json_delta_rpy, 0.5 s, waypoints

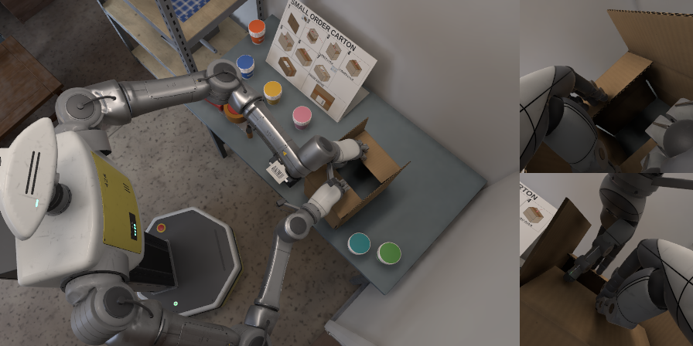R 707 -30 218, 53 26 -81, 72 36 59, 0, tips 19 50 132, 20 59 136, 5 50 133, -11 55 132. L 761 31 224, 4 1 -100, -98 -17 -4, 104, tips 9 10 133, 25 -112 135, 7 -115 135, -11 -113 132. Base. Camera 459 -309 1374, 2 32 -95, 96 -27 -7

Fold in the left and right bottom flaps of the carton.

{"right": {"position": {"x": -0.5, "y": -0.8, "z": -3.3}, "rotation": {"roll": 0.0, "pitch": 0.1, "yaw": -0.1}, "grip": 0.01, "thumb": {"thumb_x": 0.8, "thumb_y": 13.2, "thumb_z": -5.4}, "index": {"index_x": 2.4, "index_y": -15.8, "index_z": -6.1}, "middle": {"middle_x": 1.2, "middle_y": -1.4, "middle_z": -1.5}, "ring": {"ring_x": 0.0, "ring_y": 0.4, "ring_z": 0.1}}, "left": {"position": {"x": -1.7, "y": -1.0, "z": -18.4}, "rotation": {"roll": 0.0, "pitch": 0.6, "yaw": -0.1}, "thumb": {"thumb_x": -0.4, "thumb_y": -0.2, "thumb_z": 0.5}, "index": {"index_x": -0.9, "index_y": 0.1, "index_z": 0.3}, "middle": {"middle_x": 0.0, "middle_y": 2.2, "middle_z": 0.3}, "ring": {"ring_x": 0.1, "ring_y": -0.2, "ring_z": 0.0}}}
